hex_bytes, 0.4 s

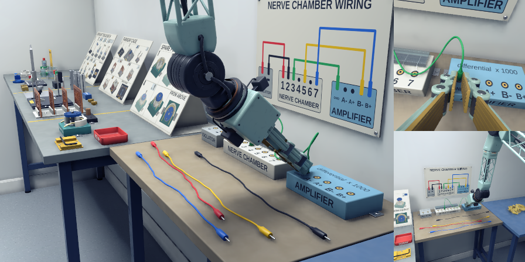R 224 338 940, 67 65 35, 44 2 -90, 10. Camera 405, 0 27 96, 100 1 0

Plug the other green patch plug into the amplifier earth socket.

86F7FE791800800800FFF
